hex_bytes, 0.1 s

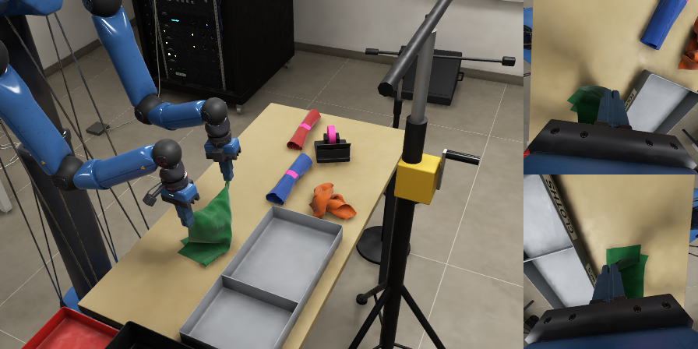R -263 986 1107, 10 99 -4, -83 10 55, 2. L -160 990 1310, 8 100 -5, 96 -9 -27, 2. Base. Camera 1165, -4 60 80, 100 6 0

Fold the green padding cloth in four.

8177E77D080C8037DCFFF7FC8237C87E880B875FFF800800800
